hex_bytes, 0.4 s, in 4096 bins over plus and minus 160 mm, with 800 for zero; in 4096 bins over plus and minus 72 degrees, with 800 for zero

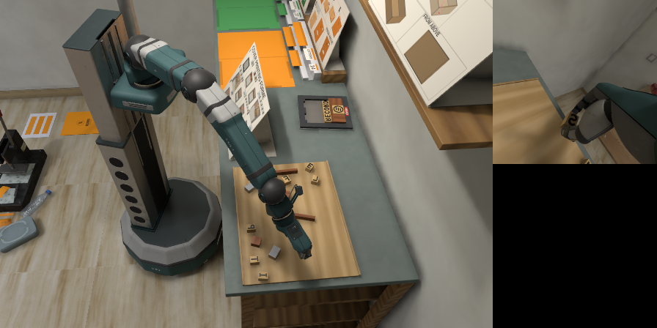R 168 1052 526, 12 99 7, 50 0 -87, 14, tips 15 26 125, 15 66 125, 6 44 66. Base. Camera 1172, 0 77 63, 100 0 0

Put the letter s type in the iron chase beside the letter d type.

80C7FC804800800800FFF80080080080080080080080080038D7D3888
